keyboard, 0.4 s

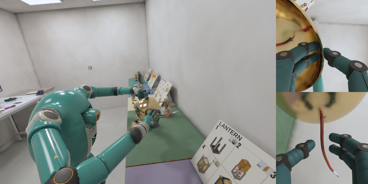R 83 374 669, 57 6 82, 0 -100 7, 24, tips 0 -21 146, 12 20 147, -12 20 147. L 33 296 770, 37 0 -93, 0 -100 0, 1, tips 0 7 144, 12 -11 146, -12 -12 146. Base. Camera 643, -3 30 95, 100 10 0

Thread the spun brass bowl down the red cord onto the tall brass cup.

R> d2 w4 q3 x1 L> x1
